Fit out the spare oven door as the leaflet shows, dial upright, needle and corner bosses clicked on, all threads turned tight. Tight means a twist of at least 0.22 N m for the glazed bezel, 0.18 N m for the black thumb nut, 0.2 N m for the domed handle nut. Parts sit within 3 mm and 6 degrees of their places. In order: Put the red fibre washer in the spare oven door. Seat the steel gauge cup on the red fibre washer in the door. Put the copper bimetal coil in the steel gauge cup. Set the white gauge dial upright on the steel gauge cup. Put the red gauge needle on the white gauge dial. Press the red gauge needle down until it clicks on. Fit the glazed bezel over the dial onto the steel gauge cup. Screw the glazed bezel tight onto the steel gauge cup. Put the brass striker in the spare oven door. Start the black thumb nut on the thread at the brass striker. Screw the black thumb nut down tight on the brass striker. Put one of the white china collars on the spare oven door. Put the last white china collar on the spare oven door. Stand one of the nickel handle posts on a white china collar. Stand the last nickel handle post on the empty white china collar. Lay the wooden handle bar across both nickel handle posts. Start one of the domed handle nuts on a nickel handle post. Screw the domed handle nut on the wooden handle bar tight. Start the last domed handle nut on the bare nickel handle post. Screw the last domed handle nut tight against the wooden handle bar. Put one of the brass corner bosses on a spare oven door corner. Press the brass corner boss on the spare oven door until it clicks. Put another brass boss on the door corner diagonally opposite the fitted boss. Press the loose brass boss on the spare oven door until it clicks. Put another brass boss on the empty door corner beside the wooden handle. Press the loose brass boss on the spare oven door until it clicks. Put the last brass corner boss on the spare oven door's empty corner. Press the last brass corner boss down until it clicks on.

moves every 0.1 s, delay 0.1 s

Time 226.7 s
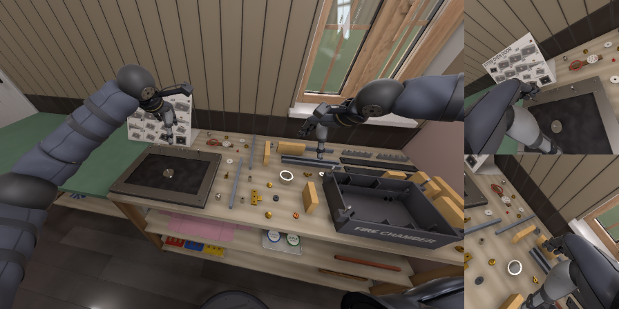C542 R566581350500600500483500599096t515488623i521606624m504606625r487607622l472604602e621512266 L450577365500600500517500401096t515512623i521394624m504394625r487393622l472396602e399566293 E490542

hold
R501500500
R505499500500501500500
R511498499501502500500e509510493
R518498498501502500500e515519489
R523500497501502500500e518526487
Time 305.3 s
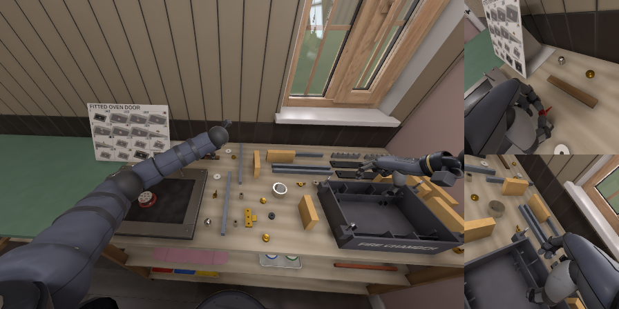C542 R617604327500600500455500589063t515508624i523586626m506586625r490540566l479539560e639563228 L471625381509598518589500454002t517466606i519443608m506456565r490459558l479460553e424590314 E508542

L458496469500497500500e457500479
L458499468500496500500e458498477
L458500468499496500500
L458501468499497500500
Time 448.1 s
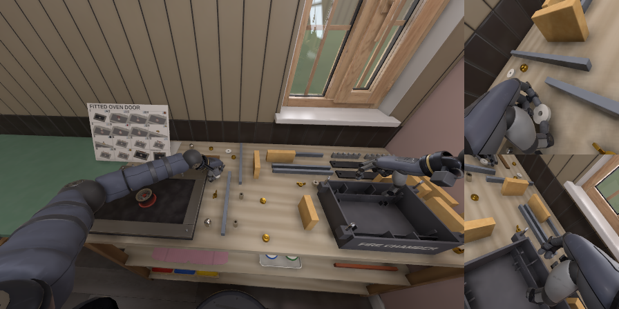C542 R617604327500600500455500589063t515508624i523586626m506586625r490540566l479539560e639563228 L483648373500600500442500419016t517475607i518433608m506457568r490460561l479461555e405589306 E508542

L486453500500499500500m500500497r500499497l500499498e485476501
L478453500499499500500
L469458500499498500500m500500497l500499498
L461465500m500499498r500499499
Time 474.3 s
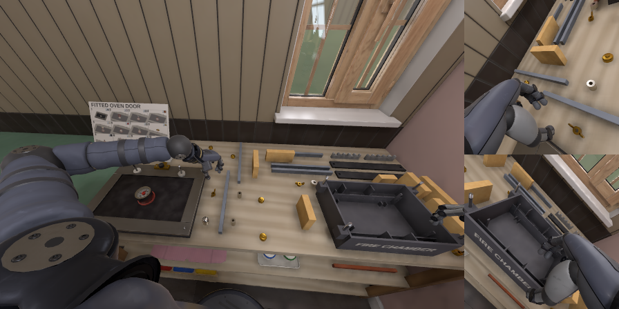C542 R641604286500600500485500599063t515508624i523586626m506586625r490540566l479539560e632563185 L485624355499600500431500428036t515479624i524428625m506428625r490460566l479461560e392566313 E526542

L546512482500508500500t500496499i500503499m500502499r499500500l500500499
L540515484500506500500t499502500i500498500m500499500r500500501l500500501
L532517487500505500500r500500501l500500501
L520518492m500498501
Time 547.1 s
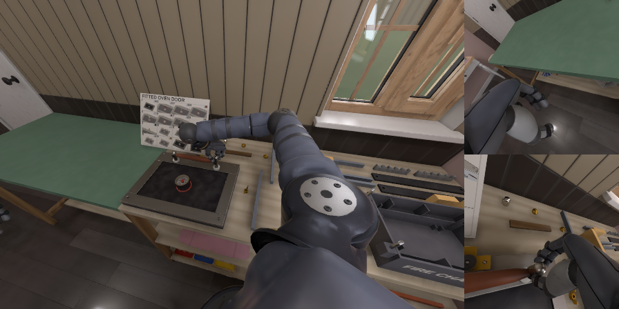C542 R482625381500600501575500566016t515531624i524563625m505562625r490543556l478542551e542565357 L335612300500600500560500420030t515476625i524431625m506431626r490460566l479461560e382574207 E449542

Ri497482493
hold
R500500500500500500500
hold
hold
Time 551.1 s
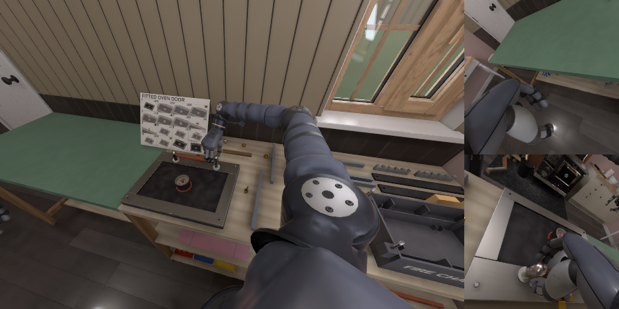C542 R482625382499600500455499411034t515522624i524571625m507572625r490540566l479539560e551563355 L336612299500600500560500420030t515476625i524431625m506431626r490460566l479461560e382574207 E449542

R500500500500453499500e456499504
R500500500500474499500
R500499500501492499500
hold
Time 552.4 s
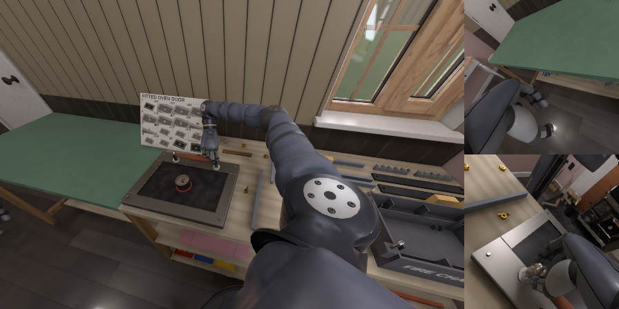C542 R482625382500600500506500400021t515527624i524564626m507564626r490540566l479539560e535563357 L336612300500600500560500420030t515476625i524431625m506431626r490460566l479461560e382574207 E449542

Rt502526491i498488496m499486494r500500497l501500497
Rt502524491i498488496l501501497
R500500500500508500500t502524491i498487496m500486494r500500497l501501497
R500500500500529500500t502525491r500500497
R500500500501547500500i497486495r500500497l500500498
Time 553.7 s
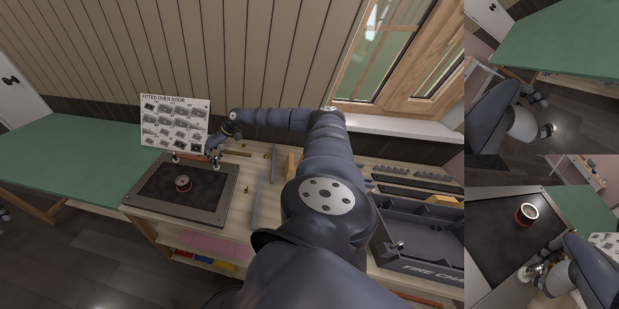C542 R482626382501600500401501489016t514530624i524562625m505562625r490541557l478541551e572560348 L335612300500600500560500420030t515476625i524431625m506431626r490460566l479461560e382574207 E449542

R499500500500534501500r500502499
R499501500500534500500
R499500500500535500500
R499500500500535499500
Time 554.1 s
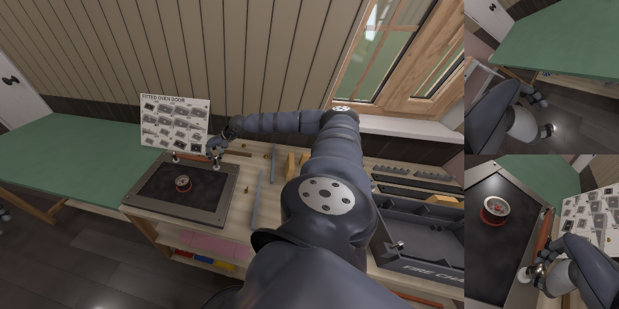C542 R482626382500600500408500540016t514530624i523562625m505562625r490543556l478542551e577558345 L335612300500600500560500420030t515476625i524431625m506431626r490460566l479461560e382574207 E449542

R499501500500536499500
R500500500500541500500
R500500501500545500500e477504513
R499501501500550499500
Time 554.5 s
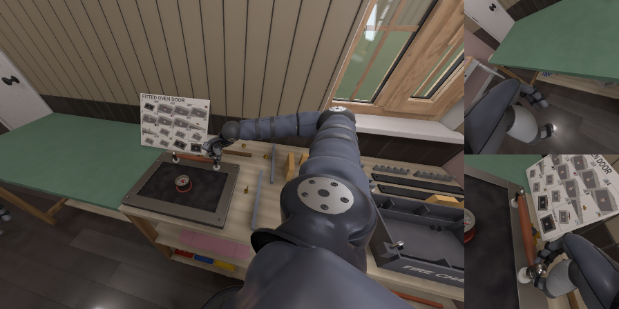C542 R482626381500600500442500581016t513530624i523562625m505562625r490543556l478542551e575559346 L335612300500600500560500420030t515476625i524431625m506431626r490460566l479461560e382574207 E449542

R499500501500554499500
R499500501500556499500e452506518
R499500501500556499500t508534485
R500500500500556499500
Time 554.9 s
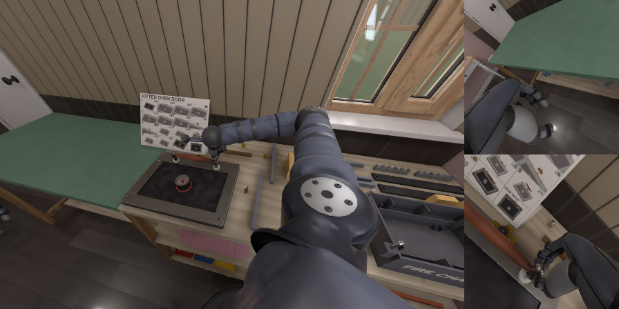C542 R482625382499600500515500599016t512530624i523561625m505562625r490543556l478542551e559561353 L335611300500600500560500420030t515476625i524431625m506431626r490460566l479461560e382574207 E449542

R500500500500555499500
R499500500499538499500
R499500500499516499500
hold
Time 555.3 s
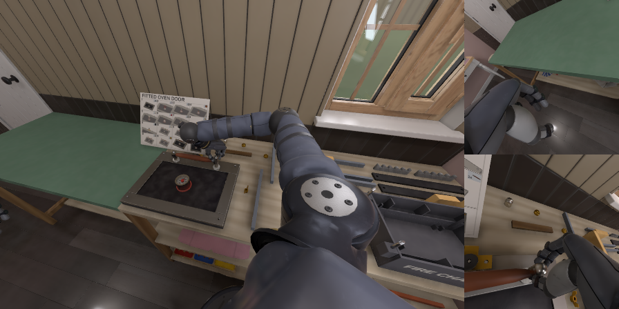C542 R482625382499600501576500565016t513530624i523561625m505562625r490543556l478542551e542565357 L336611300500600500560500420030t515476625i524431625m506431626r490460566l479461560e382573207 E449542

hold
Rt506529488i498485495m501485494
Rt503513496i499494498m501494497
Rt500499500i500501500m499500500
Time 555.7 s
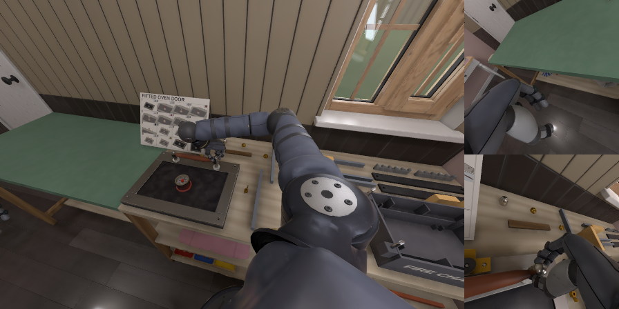C542 R482625382500600500578500563016t513530624i524561625m505562625r490543556l478542551e541565357 L335611300500600500560500420030t515476625i524431625m506431626r490460566l479461560e382573207 E449542

Rt500498500i499502500m499501500
Rt500497500i499503500m499502500
Rt500497500i500503500m500504500
Rt501493500i500508500m501507499r500498504l501498502
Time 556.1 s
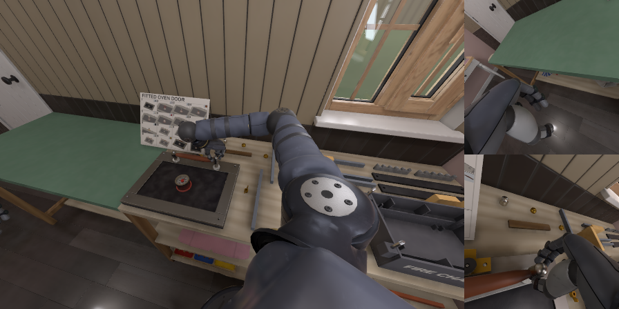C542 R482625382500600500578500563022t513528624i523564625m504565626r490543556l478542551e541565357 L336611300500600500560500420030t515476625i524431625m506431626r490460566l479461560e382573207 E449542

Rt501495500i500506500m501507499r500499503l500499503
Rt501497500m502504500r500498507l501498506
Rt501500500m501501500r500499504
R501500500500499500500r500500504l500500503
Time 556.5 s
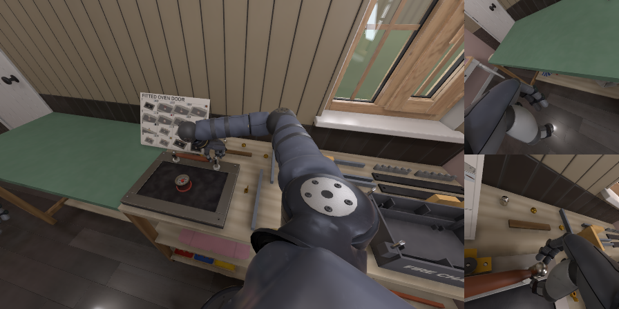C542 R482625382500600500578500563034t514522624i523571625m505572625r490542560l478540554e541565357 L336611300500600500560500420030t515476625i524431625m506431626r490460566l479461560e382573207 E449542

R501500500500483500500m500499500r500500502l500500502
R500500500500462500500r500500502l500500502e528491497
R501499499500450500500
R501499499500448500500r500499501
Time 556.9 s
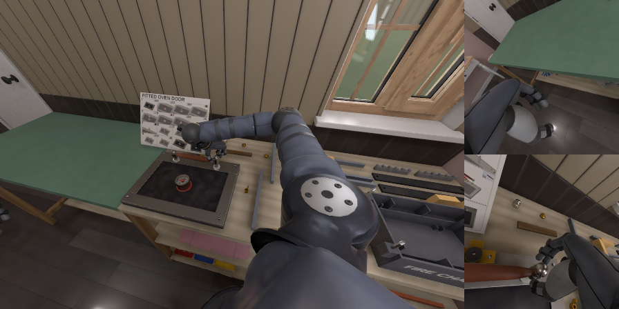C542 R482625382500600500566500575034t515522624i523571625m506572625r490541564l479540558e547563356 L336611299500600500560500420030t515476625i524431625m506431626r490460566l479461560e382573207 E449542

R501501499500448500500r500499501
R500501500499447500500r500499501
R500500500499447501500
R501499500500448501500
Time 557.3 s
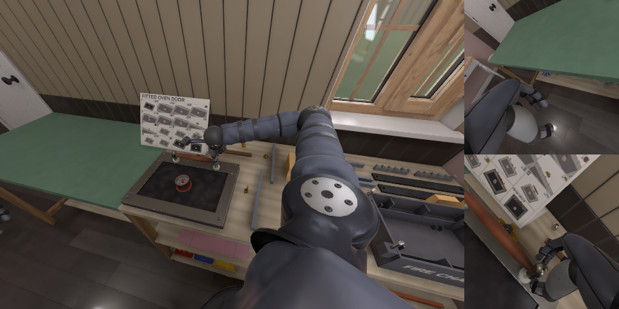C542 R482626382501600499485501599034t515522624i523571625m506571625r490540566l479540559e565561351 L336612300500600500560500420030t515476625i524431625m506431626r490460566l479461560e382574207 E449542

R501499500500453501500
R501500500500459501500
R500500501499463501500
R499501499499465501500i501499500
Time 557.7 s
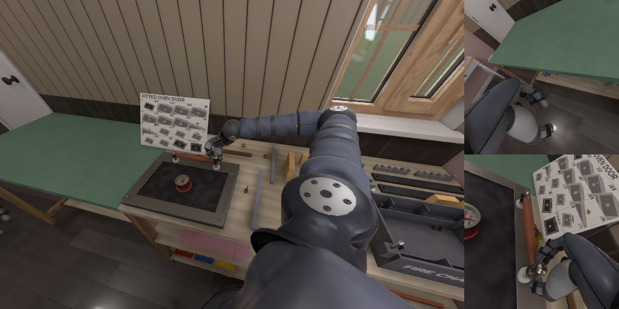C542 R482625382501600500425501566034t515522624i523572625m506571625r490540566l479540559e576558345 L335611300500600500560500420030t515476625i524431625m506431626r490460566l479461560e382574207 E449542

R500500500500466501500
R501500501500466500500
R500500501500464500500
R499500500500462500500e483500511
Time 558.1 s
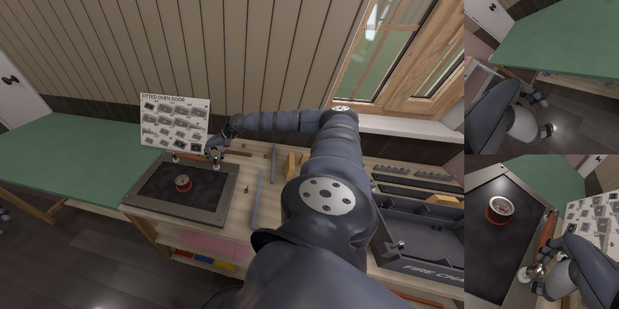C542 R482625382501600500402501522034t515522624i524571625m506571625r490540566l479540559e576559345 L336612300500600500560500420030t515476625i524431625m506431626r490460566l479461560e382574207 E449542

R499500500500460501500
R499499500500455500500
R500500499499450500500
R499500499499447500500
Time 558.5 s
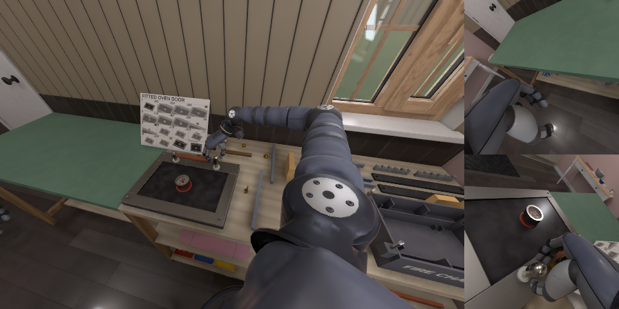C542 R482625382501600500407501463033t515522624i524571625m506571625r490540566l479540559e567560350 L335612300500600500560500420030t515476625i524431625m506431626r490460566l479461560e382574207 E449542

R499501500500447500500
R500500500500447500500e448504511
R500499500500452500500
R500499500500471499500
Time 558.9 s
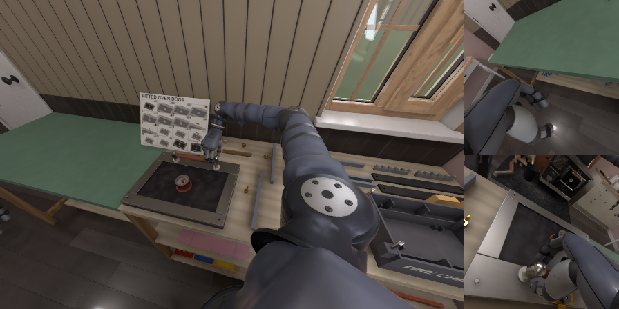C542 R482626382499600500460499408033t515522624i524571625m506571625r490540566l479540559e547563356 L336612299500600500560500420030t515476625i524431625m506431626r490460566l479461560e382574207 E449542

hold
hold
hold
hold
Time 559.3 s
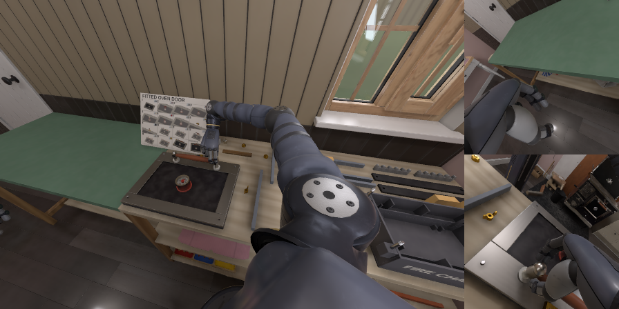C542 R482625382500600499484499401033t515522624i524571625m506571625r490540566l479540559e540564357 L336612300500600500560500420030t515476625i524431625m506431626r490460566l479461560e382574207 E449542

hold
Rt500504500i500496500m500495500
hold
Ri500495500m500495500
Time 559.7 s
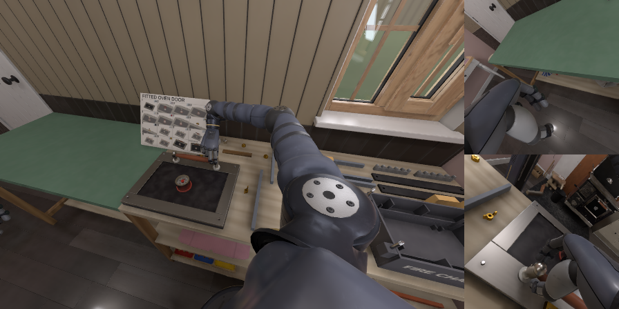C542 R482625382500600500484500401032t515523624i524570625m506570625r490540566l479540559e540564357 L336612300500600500560500420030t515476625i524431625m506431626r490460566l479461560e382574207 E449542

Rt500503500i500495500m500495500
Rt500503500i500495500m500495500
Rt500503500i499500500m500498500
Rt500503501i500501500m500501500
